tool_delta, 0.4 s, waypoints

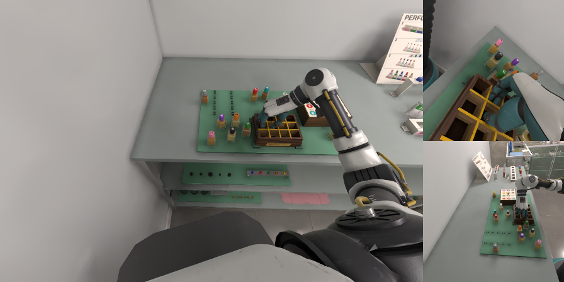R 223 527 438, -5 100 -1, -100 -5 2, 20, tips 15 28 125, 24 65 126, 6 62 124, -10 42 63, -21 39 58. Base. Camera 579, 0 82 57, 100 -1 0

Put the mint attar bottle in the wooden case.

R494503466500499511504t500500500i500500500m500508502r500499502l500500502 B500500500
